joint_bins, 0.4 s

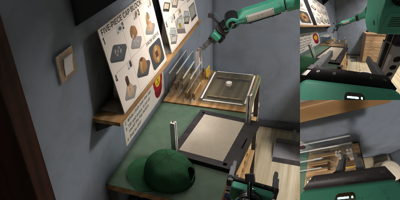R joints 82 80 -99 89 -107 32 23, 651 -616 978, 67 -4 -74, -6 -100 0, 27. L joints 41 97 -87 118 -2 67 -144, 300 329 1014, 0 -100 -5, -99 1 -16, 110. Torso joints 699. Base. Camera 250 1222 1810, 32 -79 -52, -94 -32 -9

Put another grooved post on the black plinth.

121 116 127 113 131 120 126 62 128 128 128 128 128 128 128 255 128 128 128 128
